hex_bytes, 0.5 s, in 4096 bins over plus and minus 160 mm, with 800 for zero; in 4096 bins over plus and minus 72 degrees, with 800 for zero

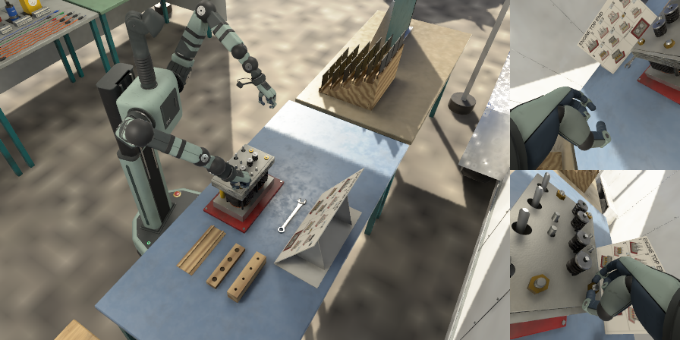R -71 1234 1037, -1 100 1, 94 1 34, 5, tips 12 25 91, 15 50 92, 5 37 55, -8 34 50. L 38 1147 1436, 0 100 0, -82 0 57, 14, tips 14 -21 90, 14 -59 91, 5 -36 62, -8 -34 56. Base. Camera 1428, -1 74 68, 100 1 0

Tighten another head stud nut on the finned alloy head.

8048008087F6806A94FFF80E8087F88008008008008077F48008077F27FD803800800800800D48800800800800800800800800800800800800800800800
